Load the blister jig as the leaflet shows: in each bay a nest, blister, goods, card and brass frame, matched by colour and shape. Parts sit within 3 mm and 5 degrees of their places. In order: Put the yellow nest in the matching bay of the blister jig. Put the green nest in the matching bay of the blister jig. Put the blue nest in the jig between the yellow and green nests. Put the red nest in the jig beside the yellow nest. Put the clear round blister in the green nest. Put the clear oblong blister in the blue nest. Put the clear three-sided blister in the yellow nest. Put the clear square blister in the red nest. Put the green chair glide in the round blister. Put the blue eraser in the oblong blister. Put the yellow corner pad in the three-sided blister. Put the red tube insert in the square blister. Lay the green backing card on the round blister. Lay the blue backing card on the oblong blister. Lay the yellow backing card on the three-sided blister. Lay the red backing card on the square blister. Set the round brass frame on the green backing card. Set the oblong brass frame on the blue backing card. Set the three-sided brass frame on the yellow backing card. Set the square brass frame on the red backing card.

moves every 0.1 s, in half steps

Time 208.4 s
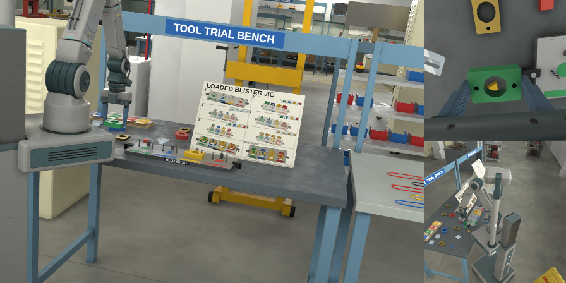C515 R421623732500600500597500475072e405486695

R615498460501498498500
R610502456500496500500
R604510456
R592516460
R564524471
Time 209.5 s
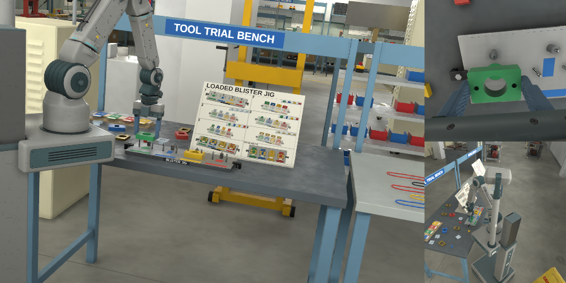C515 R451629719500600500597500476072e427490692

R500502500
R500506500
R500510500
R500512500
R500514500
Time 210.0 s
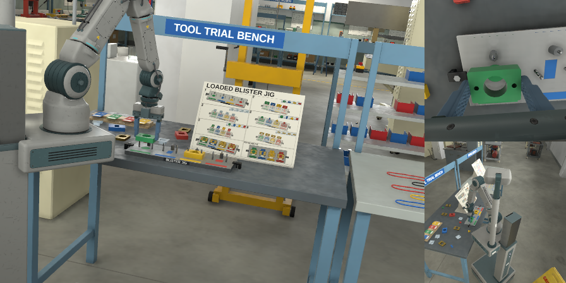C515 R451631719500600500597500477072e428491693

R500518500
R500522500
R500524500
R500522500
R500518500
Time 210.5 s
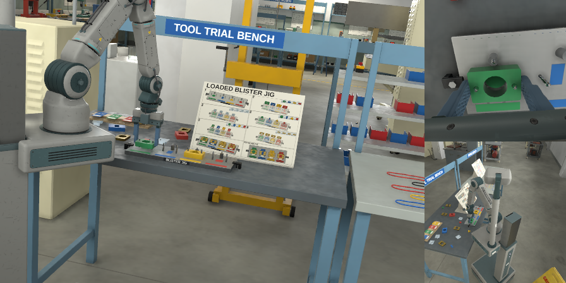C515 R451637719500600500597500477072e431495697

R500512500
hold
hold
hold
R500502500500500500510
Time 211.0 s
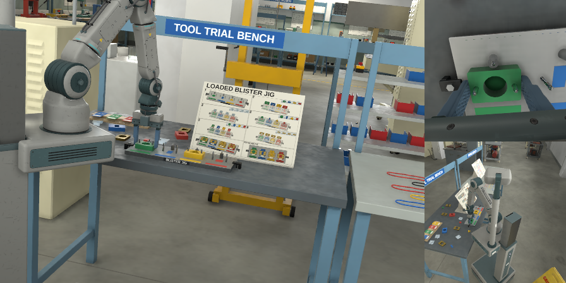C515 R451638719500600500597500477072e432496698

R500502500500500500507
hold
hold
hold
hold
R500478500
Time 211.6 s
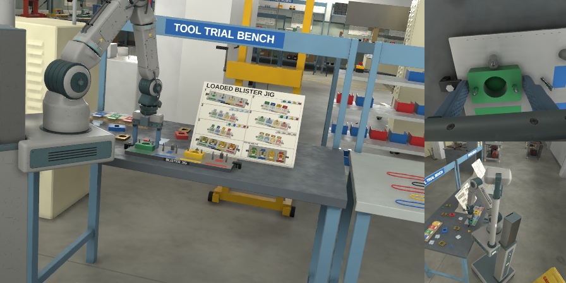C515 R451639719500600500597500477079e432497698

R500456500
R493450508500498500500
R485456522500496500507
R471466553500492500500
R457476580500488500500
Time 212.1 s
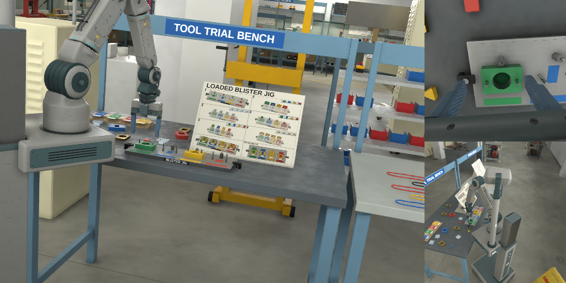C515 R448627725500600500598500480086e424490694

R444486599500484500500
R439492605500482500500
R438496607500482500500
R440498608500482500500
R440500608500482500500e463532552
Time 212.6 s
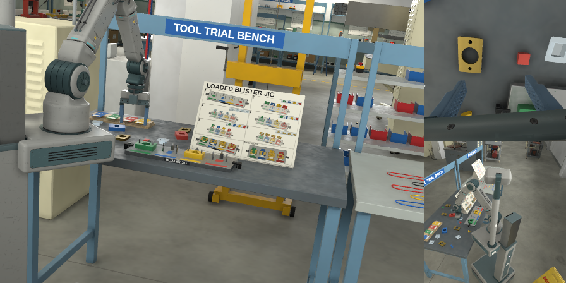C515 R433625753500600500600500496086e414495705

R438502607500482500500
R438506607502482501500
R441512606502482501500
R444522599502482501500
R448528587500484500500
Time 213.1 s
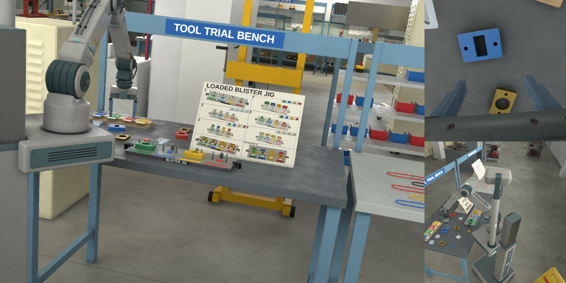C515 R417628781500600500599500513086e406507720

R467534560500488500500
R483534534502492501500
R493522512
hold
hold
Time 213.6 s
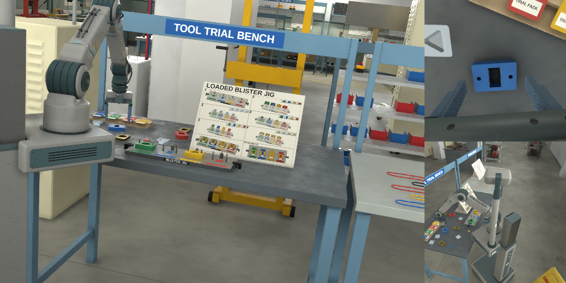C515 R411634791500600500598500520086e404515727

hold
hold
hold
R500516500
R500534500500502500500
R500540500
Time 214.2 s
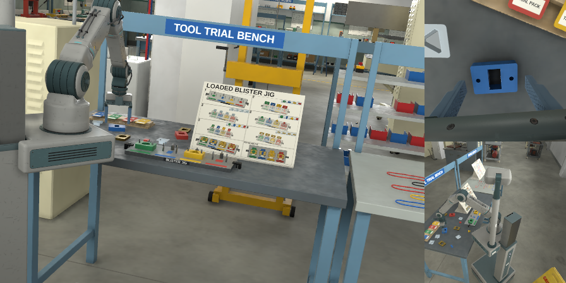C515 R411638790500600500598500519086e405517728

R500532500
R500516500
R500506500
hold
hold
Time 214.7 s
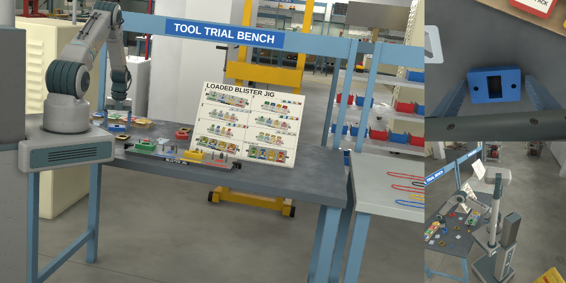C515 R411642791500600500598500519086e405520730

R501500498500500500478
hold
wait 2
R500496500
R500476500500500500490
R503454499
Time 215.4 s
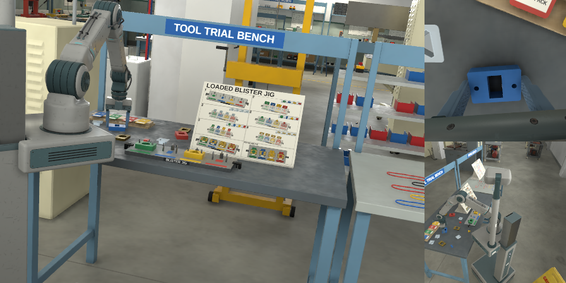C515 R411641791500600500598500519072e405519729

R511438487500502500500
R523432472500504500500
R543440448500508500500
R563452423500510500500
R577466409500514500500
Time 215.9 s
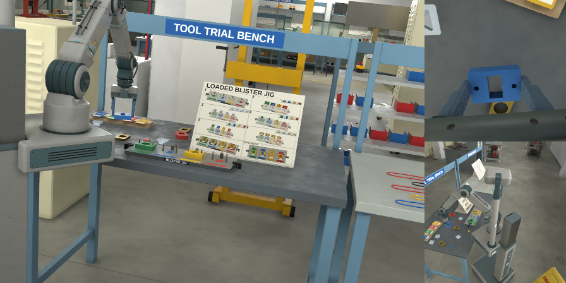C515 R420625780500600501599500514072e409505718

R581478404498516499500
R581488404498516499500
R581492404500516500500
R581494402499516502500
R581498402499516502500e533478457
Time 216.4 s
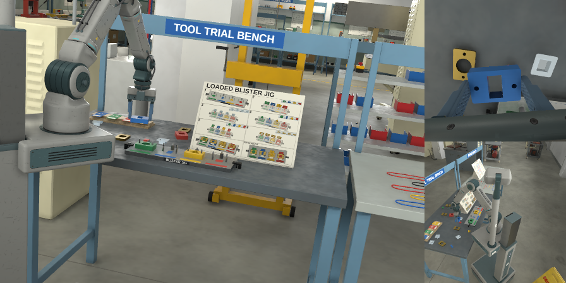C515 R442622754500600500600500499072e419495703

R583500405500516500500e533482459
R581502404498516499500
R581504402498516499500
R581506402500516500500
R577510409500514500500
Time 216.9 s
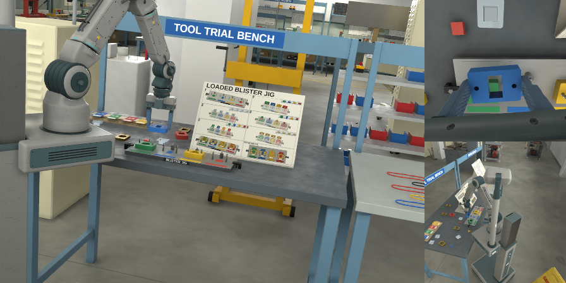C515 R464623728500600500599500484072e430491692

R569514417500512500500
R550522440498508499500
R530524464499504497500
R512516485
R503504497500500500500
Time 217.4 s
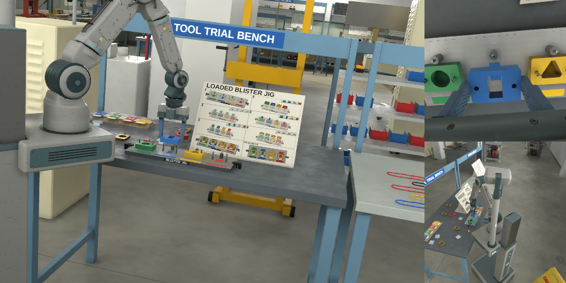C515 R475628714500600500597500477072e438494687

hold
hold
R499500502
R498502499500502500500
R498506499
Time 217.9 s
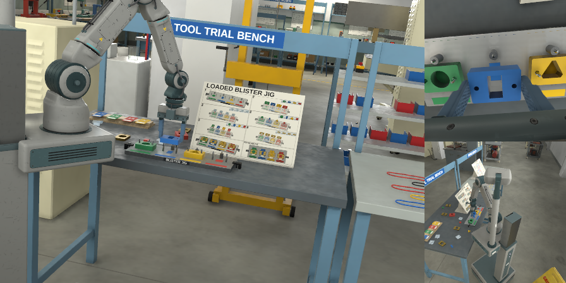C515 R475628714500600500597500477072e438494687

R500510500
R500512500
R500514500
R500516500
R500522500
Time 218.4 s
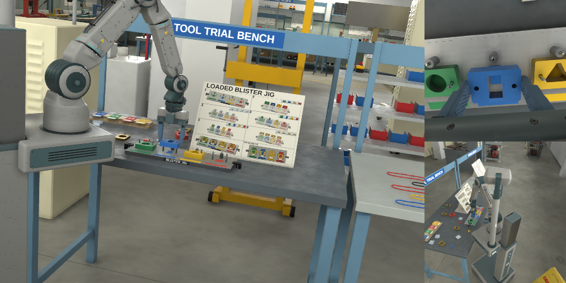C515 R475632714500600500597500477072e441496689

R500524500
R500524500
R500518500
R500512500
R500506500
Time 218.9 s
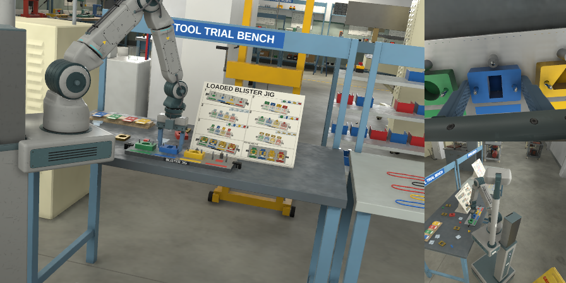C515 R475638714500600500597500477072e444500691

R500506500
hold
hold
hold
R500500500500500500510
R500500500500500500507
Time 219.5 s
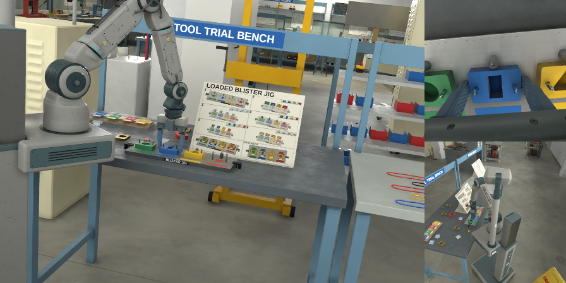C515 R475638714500600500597500477082e444500692

hold
hold
hold
hold
hold
hold
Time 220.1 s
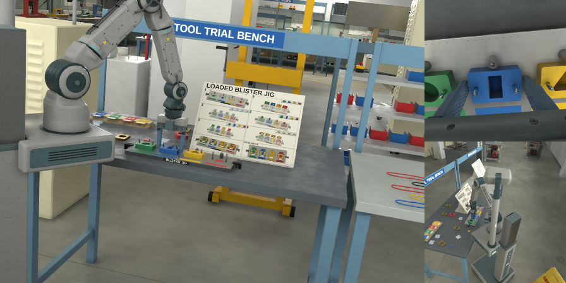C515 R475638714500600500597500477079e444500692

R500480500
R499458502
R496446509500504500500
R491450524500508500507
R482462555500520500500
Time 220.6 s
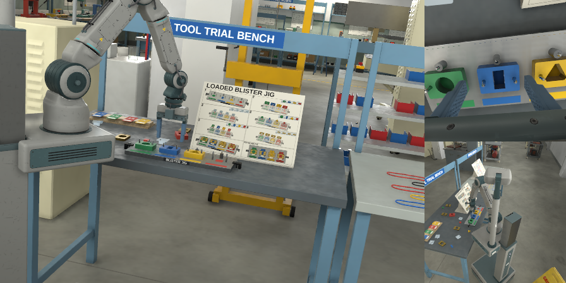C515 R474627718500600500596500472086e438494689

R470476585500532500500
R463490604498540499500
R464498613497546501500
R475502617500548500500
R491504616502548501500
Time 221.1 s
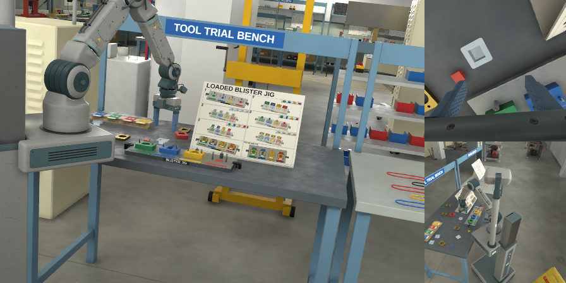C515 R466625747500600499577499437086e427499704

R508506616502548501500
R526508614500548500500
R544510610500550500500
R555512604500548500500
R557518594501546498500
